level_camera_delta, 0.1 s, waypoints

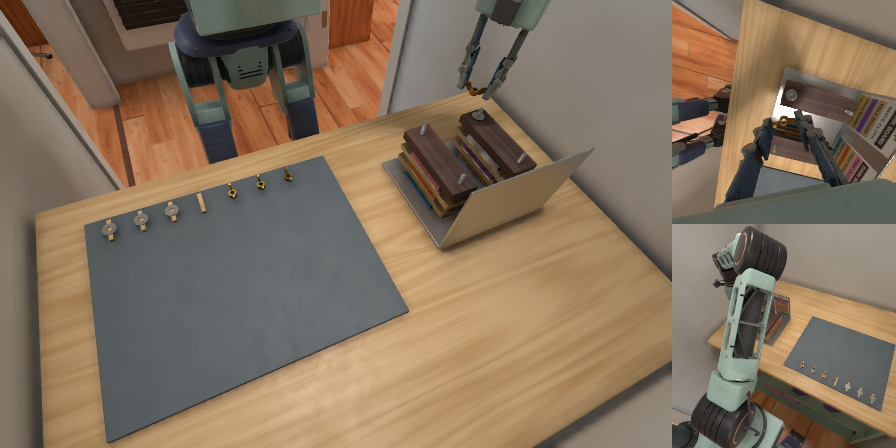R 284 416 582, 0 100 0, 83 0 -56, 38. Base. Camera 605, 4 84 53, 100 -5 0

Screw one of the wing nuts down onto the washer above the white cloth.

R530517507500496499488 B501501500
